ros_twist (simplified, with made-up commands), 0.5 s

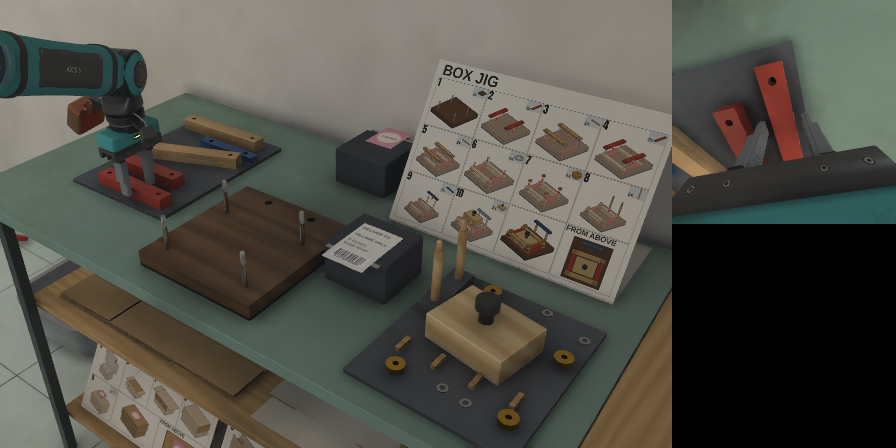R 655 159 36, 1 0 -100, -99 15 -1, 47. Base. Camera -252 -759 730, 74 40 -54, 47 -88 -1

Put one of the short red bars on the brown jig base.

twist: {linear: {x: 0.000, y: 0.000, z: -0.003}, angular: {x: 0.01, y: 0.01, z: 0.00}}
gripper: {position: 0.007}
cmd_vel: {linear: {x: 0.000, y: 0.000}, angular: {z: 0.000}}
